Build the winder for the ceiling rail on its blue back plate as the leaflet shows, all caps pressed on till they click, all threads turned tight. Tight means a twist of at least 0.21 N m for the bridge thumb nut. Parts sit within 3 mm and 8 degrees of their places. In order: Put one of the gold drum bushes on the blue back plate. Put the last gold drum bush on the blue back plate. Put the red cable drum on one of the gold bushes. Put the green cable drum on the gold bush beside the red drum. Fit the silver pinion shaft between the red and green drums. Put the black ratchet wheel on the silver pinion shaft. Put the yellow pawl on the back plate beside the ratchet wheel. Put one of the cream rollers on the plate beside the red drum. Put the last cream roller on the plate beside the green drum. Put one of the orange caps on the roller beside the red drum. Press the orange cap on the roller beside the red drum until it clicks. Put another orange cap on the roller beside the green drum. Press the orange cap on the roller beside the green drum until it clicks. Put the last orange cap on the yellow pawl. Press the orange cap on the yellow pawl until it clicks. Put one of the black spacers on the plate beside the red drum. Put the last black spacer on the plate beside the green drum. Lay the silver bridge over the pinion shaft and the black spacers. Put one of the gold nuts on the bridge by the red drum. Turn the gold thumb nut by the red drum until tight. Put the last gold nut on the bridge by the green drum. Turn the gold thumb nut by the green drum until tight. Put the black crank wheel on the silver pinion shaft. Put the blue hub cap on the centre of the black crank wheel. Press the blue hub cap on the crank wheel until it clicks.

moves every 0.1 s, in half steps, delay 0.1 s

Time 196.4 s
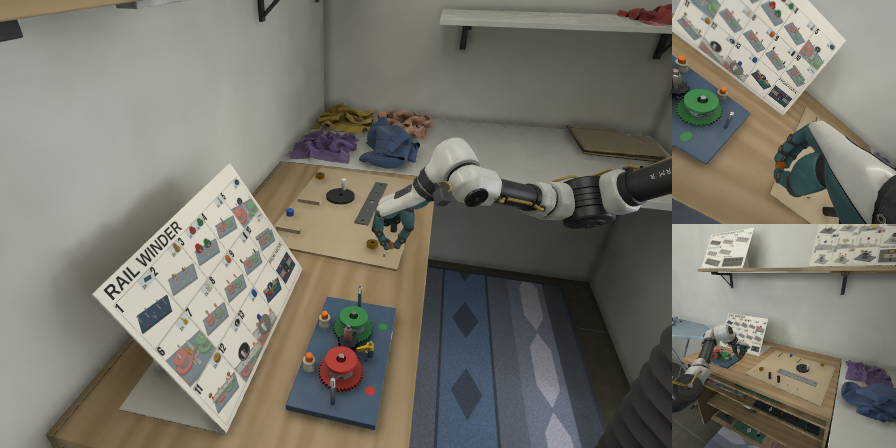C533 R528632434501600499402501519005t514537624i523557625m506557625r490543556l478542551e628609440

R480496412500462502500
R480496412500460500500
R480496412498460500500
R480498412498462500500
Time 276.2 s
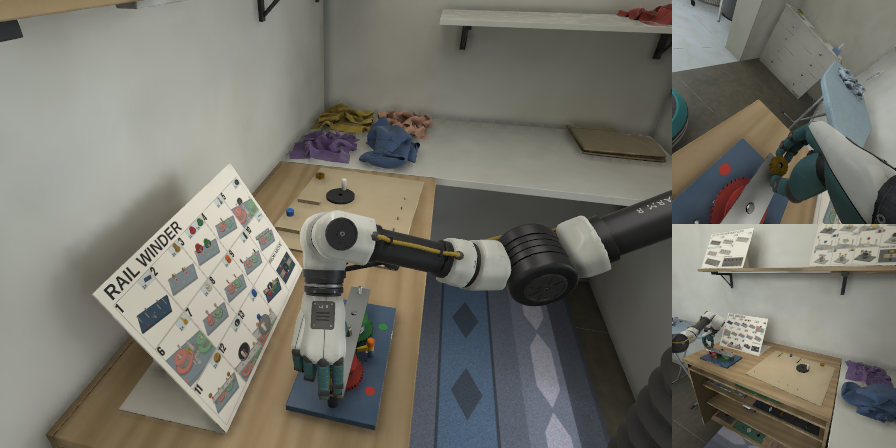C533 R495639356499600500498500400025t515526625i524567626m506566626r491540566l479539560e572597374

R504496499t503532488i498483494m499486494r500500497l501500497
R504496499500506500500t504532487i497482494m499486494
R504496499500528500500t503523492i498487496m500491496r500500497l501501497
R504496499500552500500t504520493i498488496m500493497r500500497
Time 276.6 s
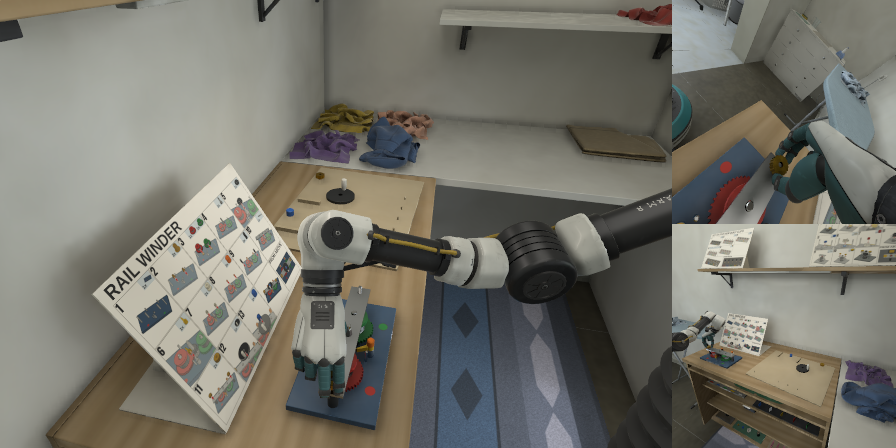C533 R496640357500600500492500400021t514529624i524566626m506563624r491540562l479539556e573598374

R504496499500578500500t504518494i498489496m500494497l500500498
R504496499500596500500r499500497l500500498
R504496497500606500500t503515496i498490497m500495498l500500498
R504496497500610500500t503519494i498488496m500493497r500501497l500501498
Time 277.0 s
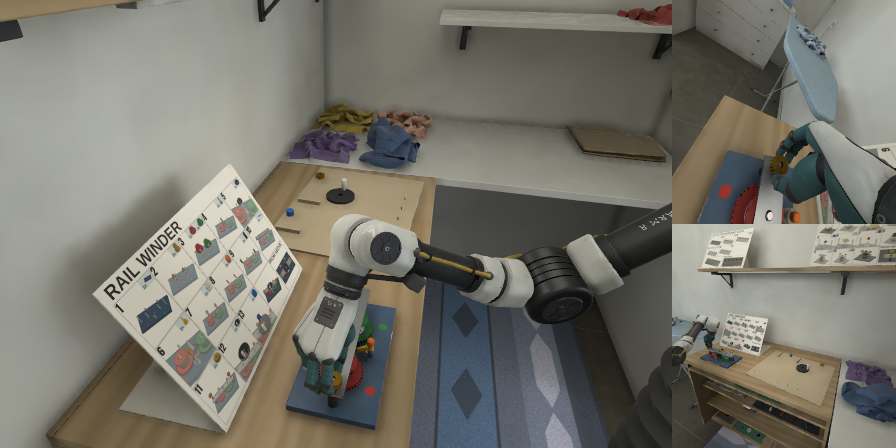C533 R496640357500600500434500425022t514528624i524566625m506564624r490540559l479540554e586613375

R503496495500610500500t504525491i498485495m500490496r500501498l500501498
R503496495500612500500t504527490i498484495m500489496
R503496495500612500500t505530489i498482495m500487495r500501499l500501499
R503496495502610500500l500501499
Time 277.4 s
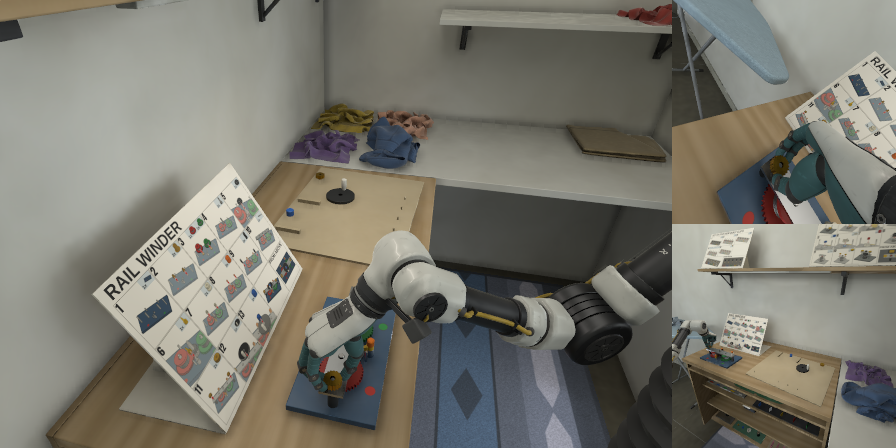C533 R496640357500600499401500486021t513529624i524565625m506564624r490541557l478541552e593619365

R503496495502610500500t506529489i497484495m499487495r500501499
R501496496502610498500t506525491i496486495m499488496r499501499
R501496496502610498500t506522493i497487496m499491497r499502499
R501496496502612498500t506519494i498488496
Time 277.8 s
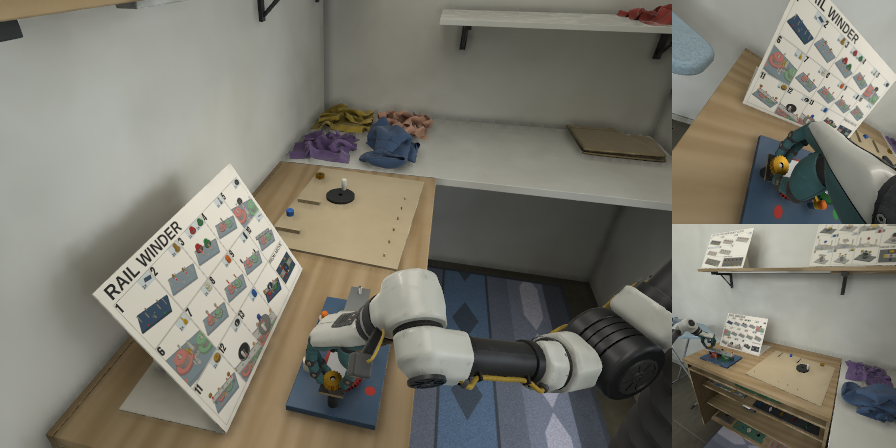C533 R496640357500600499427501568021t513528624i524565626m506564625r490542556l478542551e591615347

R501496496502608498500t506518495i498489497m500493498
R501496496502602498500t506516496i498491497m500494498
R501496496502588498500t506515496
R501496496502570498500
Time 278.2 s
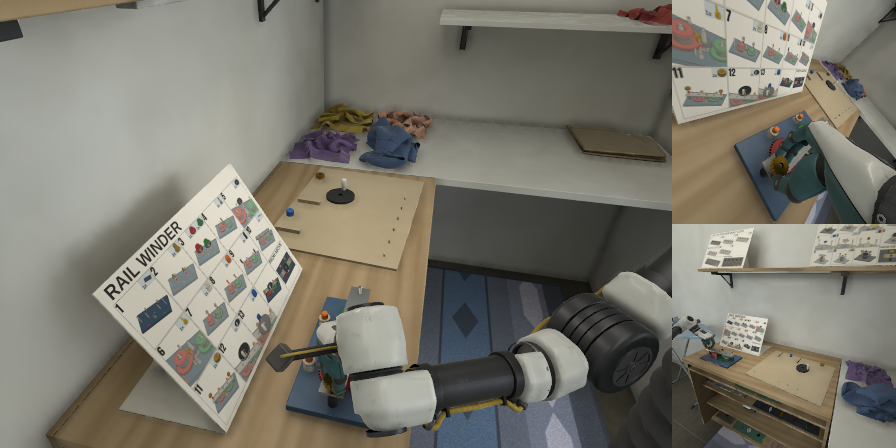C533 R496640356499600499484500599022t514528624i524565626m506564625r490543556l478542551e582604343

R501494496500544498500
R502494498t505518495i498489497m500493497
Rt505520494i498488496m500492497
Ri498487496
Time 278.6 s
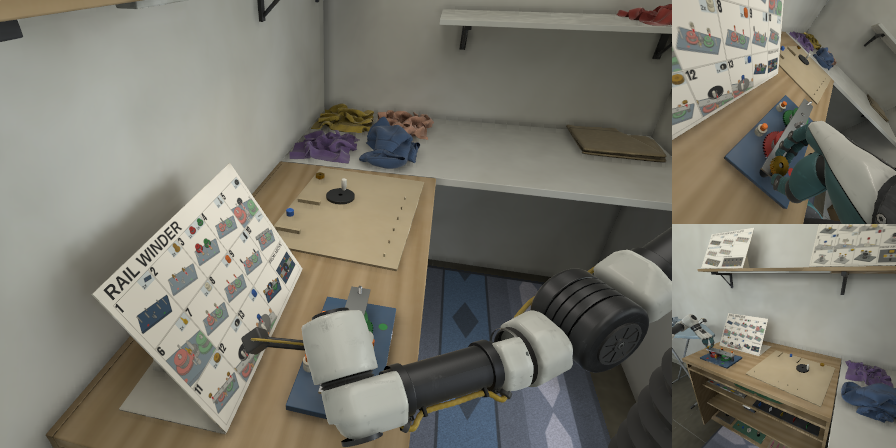C533 R496640356500600500510500599021t515528624i524565626m506564625r490543556l478542551e574593342

Rt504518495i498489497
R502496498500498500500t502507498i499496499m500497499
R502496498500496500500t500499500i500501500m500501500
R502496498500478500500t500497500i500503500m500503500
R502496498500454498500t500496500i500504500m500504500
R502496498500430498500t501495500i500505500m500505500r500498504l501498502
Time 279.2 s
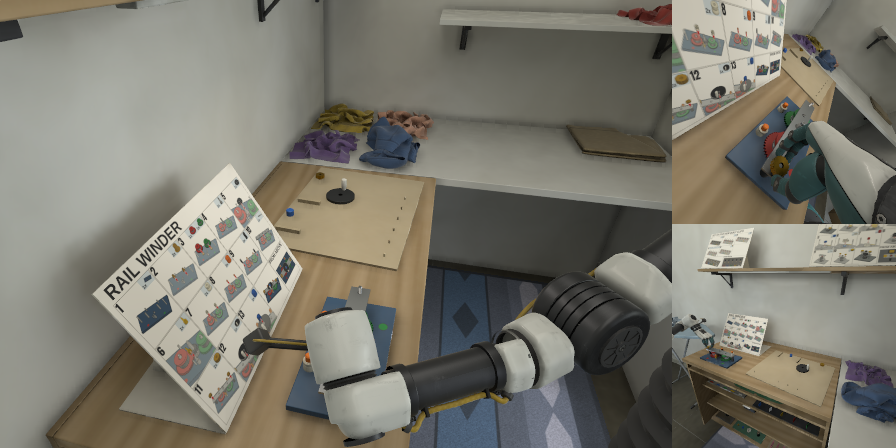C533 R496640356499600500500500600027t514526624i524568626m506567625r490543556l478542551e578598342

R504496499500412500500t501497500i500503500m500504500l501498503
R506496501502400502500m500502500r500498507l500498506
R504496501502394502500i499499500
R502496502500390502500m500499500r500500504l500500503
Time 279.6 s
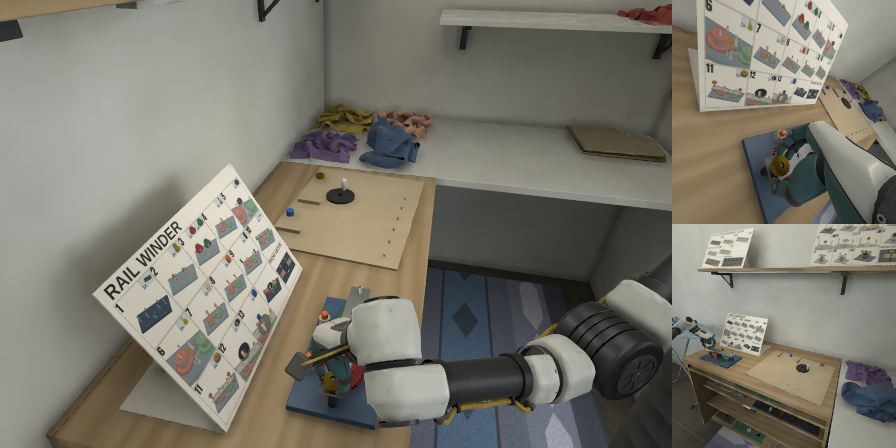C533 R496640356500600500439500579034t515522624i524571626m506572625r490541562l478539556e590613346

R500496502500390500500t500501500r500500502l501500502
R500496500500390500500r500500502
R500496498500390500500l501500502
R502496498500390502500r500500501l500500501
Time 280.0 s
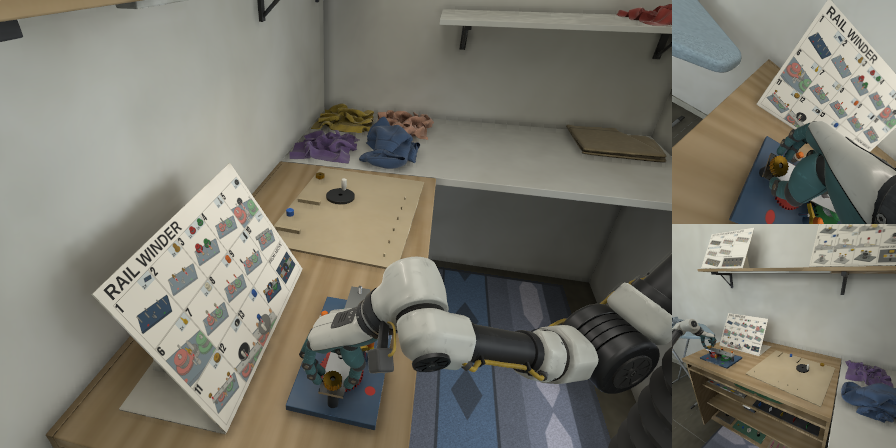C533 R496640357500600500401500512033t515523624i523571626m506571625r490540565l479539559e594619359

R502496500498390500500
R502496500498388500500
R500494500498390500500
R500496498500392498500
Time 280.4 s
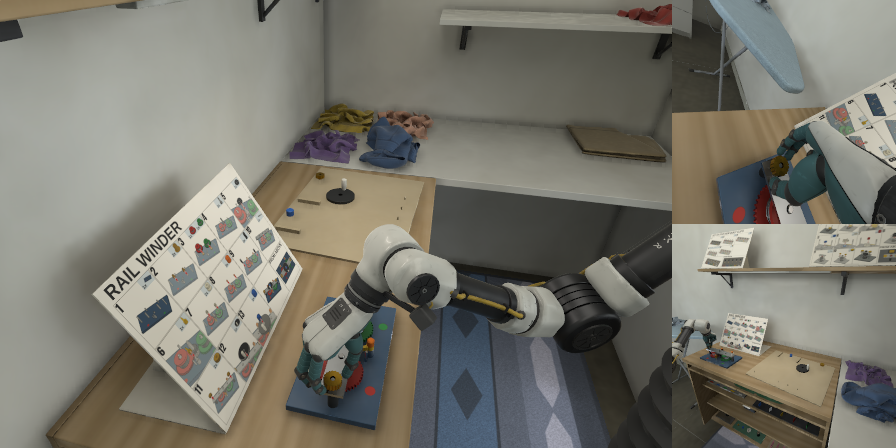C533 R496640357499600501422500437032t515523624i523571626m506571625r490540566l478539560e588614374

R500496498500392498500
R502494498498402498500t500504500i500494500m500495500
R502492498498422498500
R504492497498448500500t500504500i500494499m500495500
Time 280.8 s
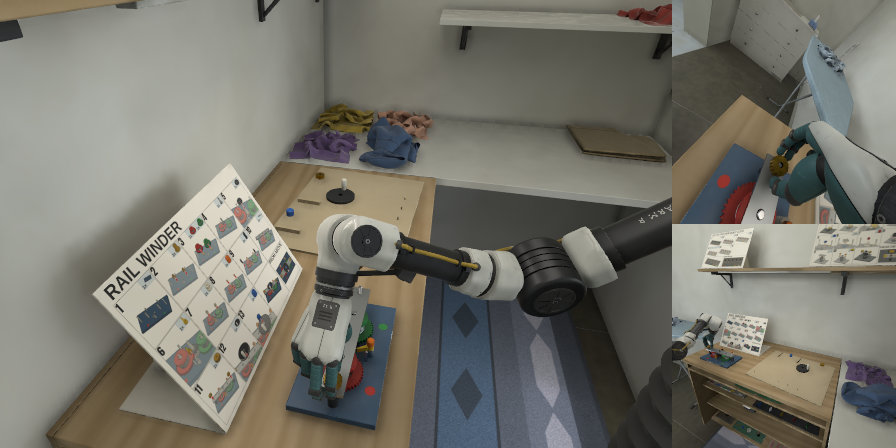C533 R496640357500600500484500401028t515525624i523568626m506568625r490540566l478539560e573599374

R506494499500476500500t500499500i500497499m500499500
R504496499500494500500t501516496i499491498m500494498r500500499l501500499
Rt503531488i498484495m500487494r500500497l501500497
R502496500500514500500t503533487i498482494m500486493
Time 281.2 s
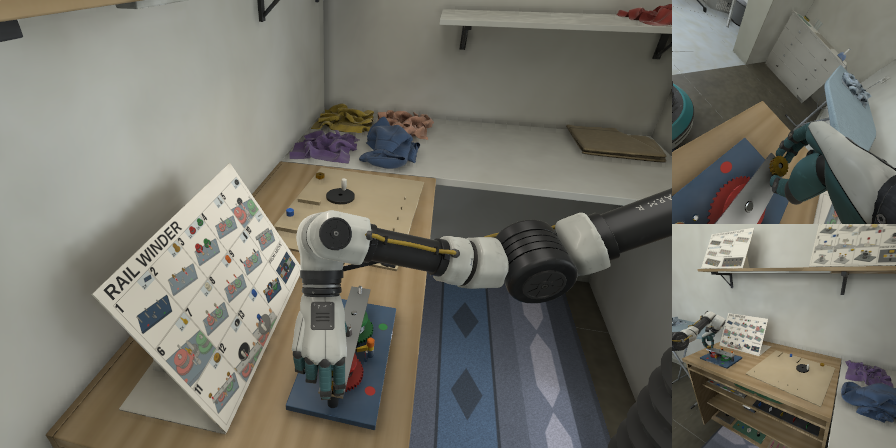C533 R496640357500600499501499400023t515527624i524566626m506564625r490541565l479539559e571595373

R504496499500538500500t503528490i498483495m499488495r500500497l501500497
R504496499500564500500t503526491r500500497
R504496499500586500500t503524492i497486495m499490496l501500498
R504496499500600500500t504520494i497488496m500492497r500500497l500500498
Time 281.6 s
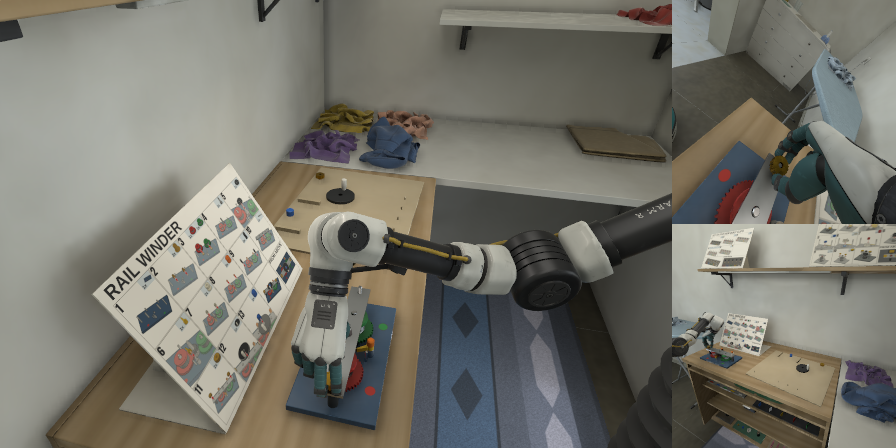C533 R496640357500600499468500405020t514528624i525564626m505563624r490540561l479539555e580607376

R504496499500608500500t504517495i497490497m501494498l500500498
R504496497500610500500r500501497l500500498
R504496497500610500500t504518495l500501498
R504496497502612500500t504518495r500501498
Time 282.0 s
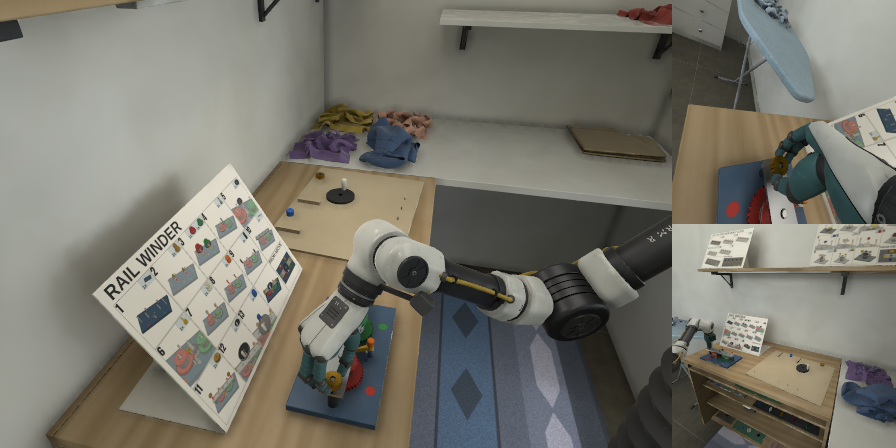C533 R496640357500600499416500446021t514528624i525565626m506564625r490540559l479539553e590617372

R503496495502610500500
R503498495502610498500
R503498495502610498500t504518495r500501499l500501499
R503496495502610498500
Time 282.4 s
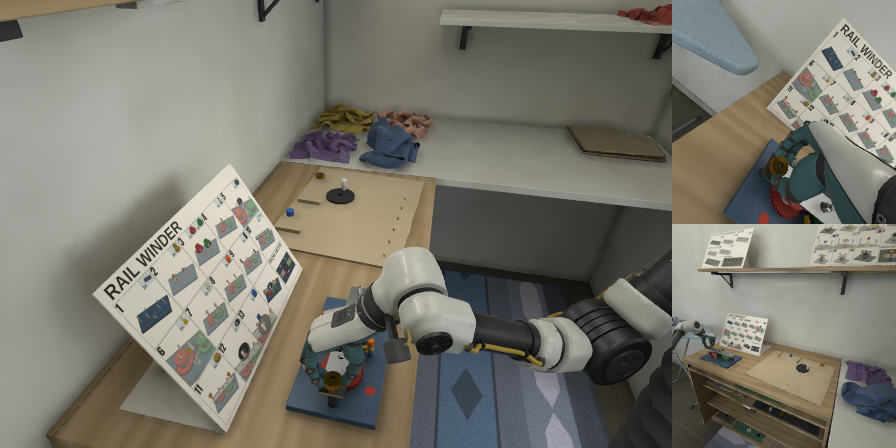C533 R496640357500600499403500524021t514528624i525565626m506564625r490541557l479540552e595619355

R503496493502612500500
R501498494502608500500
R501496494502606498500
R501496496500598498500t506517495r499501500l500501500
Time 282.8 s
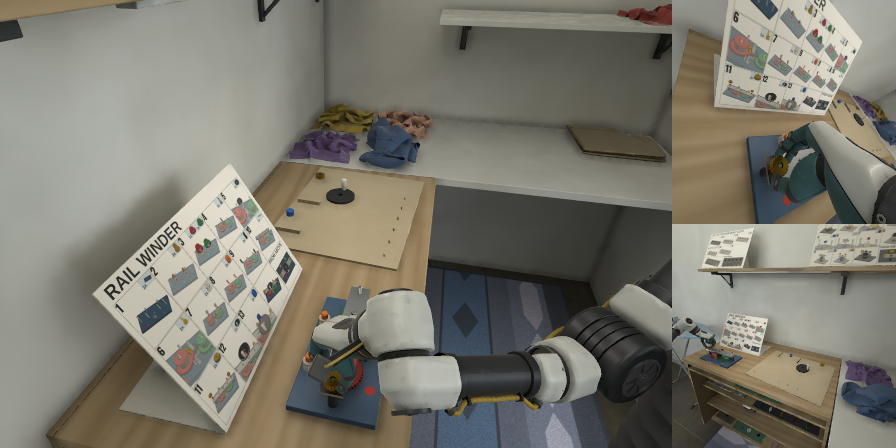C533 R496640357499600499456500590021t514528624i524565626m506564625r490542556l478541551e584607343

R501496496500582498500
R501496496500560498500
R501496496500534498500t506519494i498488496m500492497
hold
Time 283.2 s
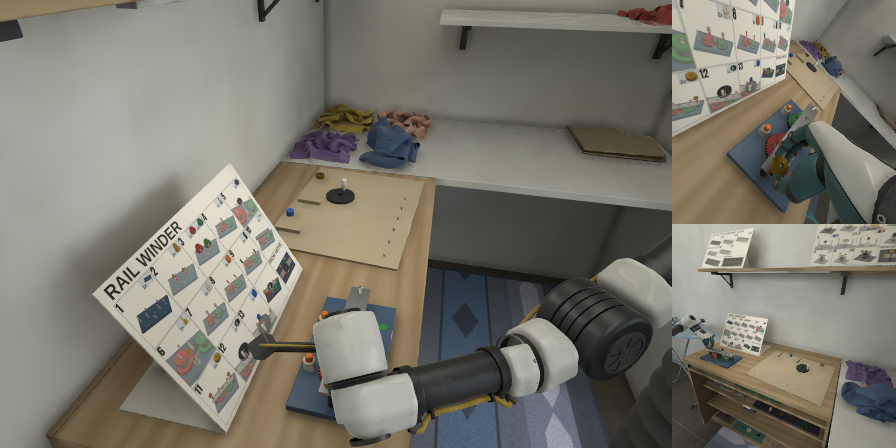C533 R496640356499600500508500600021t515528624i524565626m506564625r490543556l478542551e574594342

Rt506520494i497487496
Rm500491497
Rt504514496i498491497m500494498
R500496498500498498500t500503499i500498499m500499499
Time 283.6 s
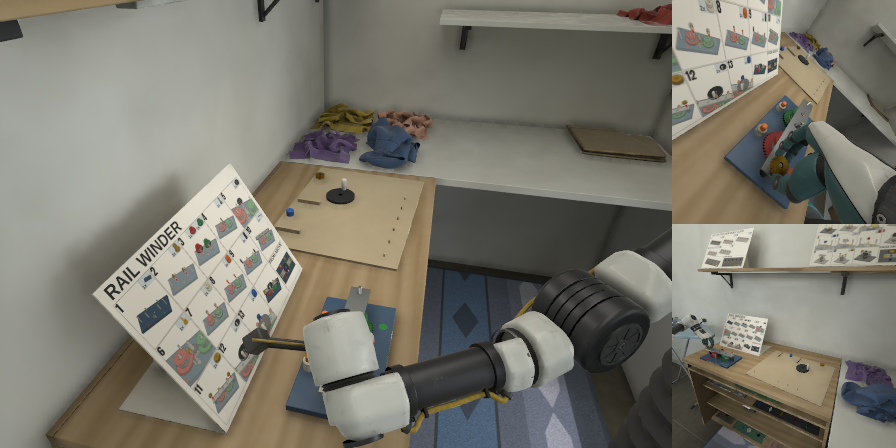C533 R496640356499600500511500599021t515528624i524565626m506564625r490543556l478542551e574593342

R500496498500490498500t499498500i501501500m500502500
R502496498500468498500t500496500i501503500m500503500
R502496498500444498500t500496500i500504500m500504500
R504498499500420500500
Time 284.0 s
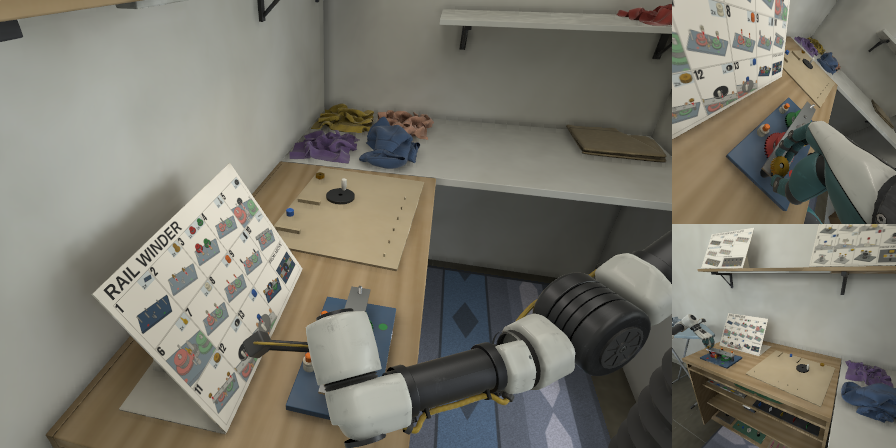C533 R496640356499600500501500600026t515526624i525567626m506567625r490543556l478542551e576596342

R504496499500406500500i500502500
R506496501500398500500i500502500m500501500r500499504l500500502
R504494501500392502500i499501500l501498505
R502498502500390502500r501497504l501497504
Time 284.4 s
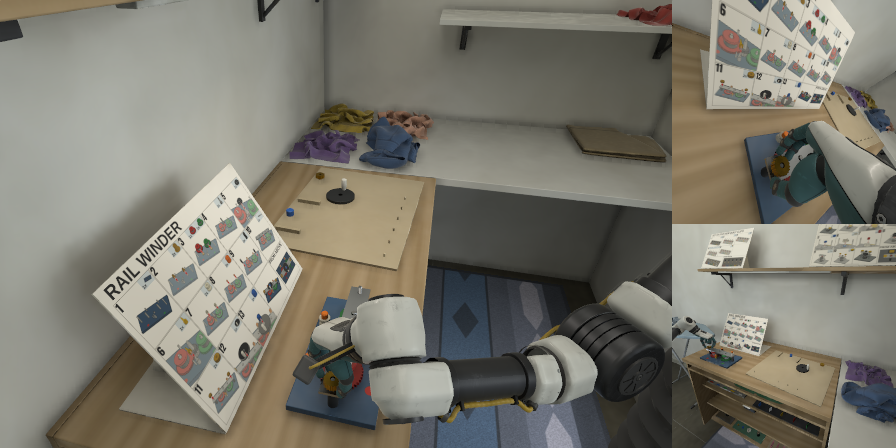C533 R496640356500600499441501581032t514523624i525571626m506570625r490542557l478542551e589611345

R500496500500390502500r500499505l501498504
R500496500500390500500r500499505l500500503
R500496500500390500500r500501503l500500503
R500496500500390500500r500500502
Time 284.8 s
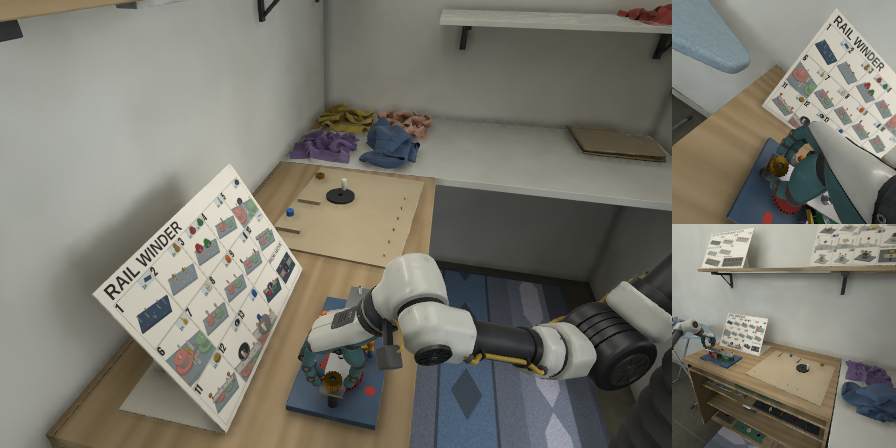C533 R496640357500600500401500513033t514523624i524571626m506570625r490540564l478539557e595619356

R502496498500390500500
R502494498498390500500l501500501
R502496498498390498500
R500494500498394498500
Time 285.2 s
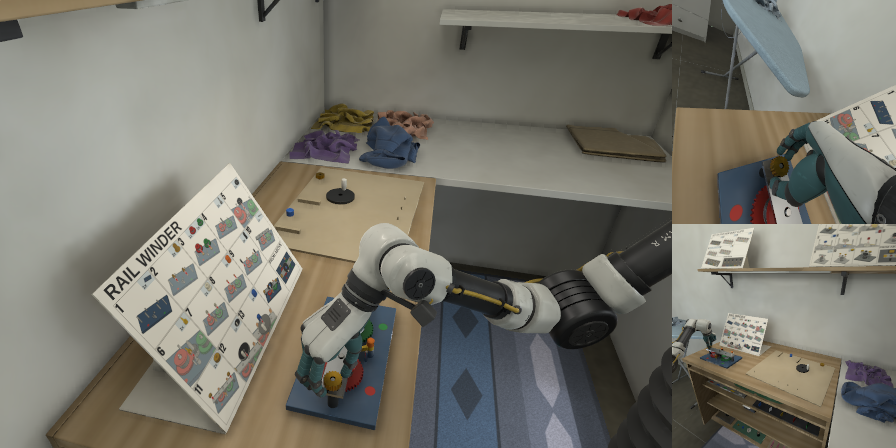C533 R496640357499600501428500431033t514523624i524571626m506570625r490540566l479539559e586613375

R500494500498396498500t501504500i500494499m500496500
R502494500498412498500
R504492497498430500500t500504500i500495500m500496500
R504494497500460500500t500503500i500501500m500496500
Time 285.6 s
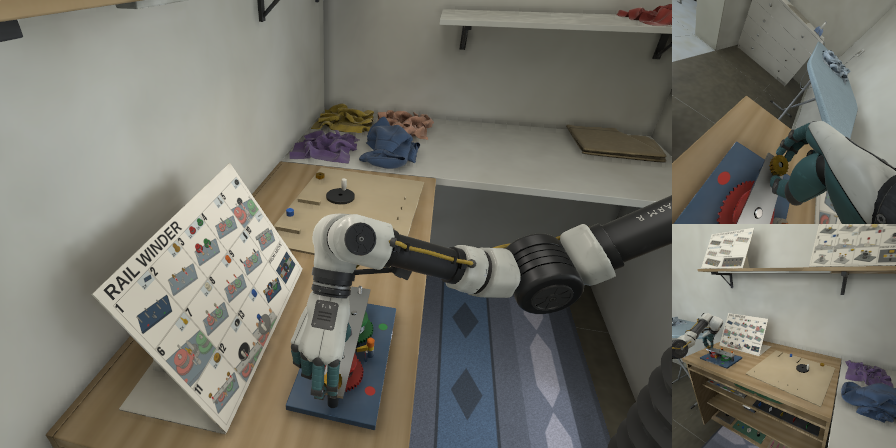C533 R496640357500600500488500401026t515526624i524567625m506567625r490540566l479539559e573598374

R504494497500484500500t501511497i499495498m500495498r500500499l500500499
Rt502522493i498489497m500491496r500500497l500500497
R504494499500502500500t502527490i498487496m500489495
R504494499500522500500t503529489i498485496m499488495r500500497l501500497
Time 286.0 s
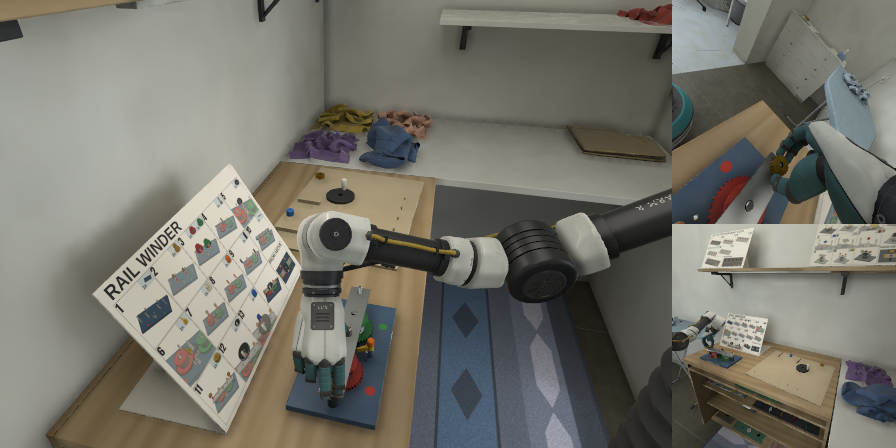C533 R496640357500600500500500400022t515528624i523566625m506564624r490540564l479539557e571595374

R504494497500548500500r500500497
R504494499500574500500t504526490i498486496m500489495l501501498
R504496499500594500500t505528489i498485495r500500497l500500498
R504496497500606500500t505530488m500488495l500500498
